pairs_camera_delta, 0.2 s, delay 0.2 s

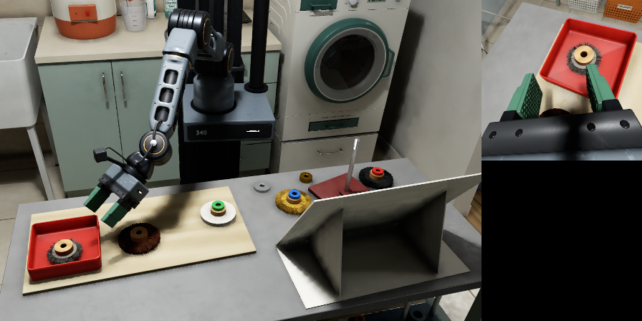R -312 115 1038, -61 76 -22, -72 -42 55, 60. Camera 814, 4 -82 -57

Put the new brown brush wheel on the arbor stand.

position x=+72 y=+6 z=+39 rotation rx=-3.9 ry=+0.6 rz=+5.5
